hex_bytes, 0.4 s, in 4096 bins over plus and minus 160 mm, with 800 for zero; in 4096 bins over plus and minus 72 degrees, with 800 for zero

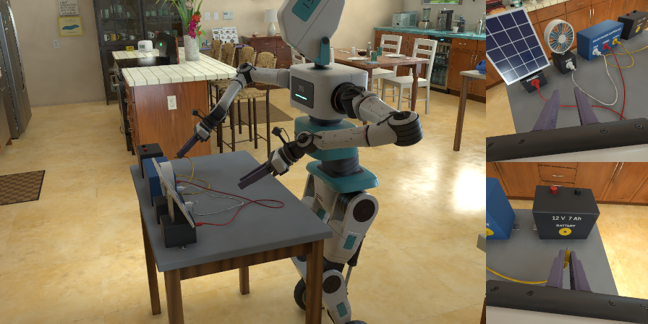R -307 671 1984, -70 71 -9, -14 0 99, 12. L -17 592 1436, -81 57 14, 17 0 99, 33. Base. Camera 736, -1 34 94, 100 3 0

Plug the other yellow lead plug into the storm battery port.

8997D796C8B87FB748FF1800800800800800800BE6800800800
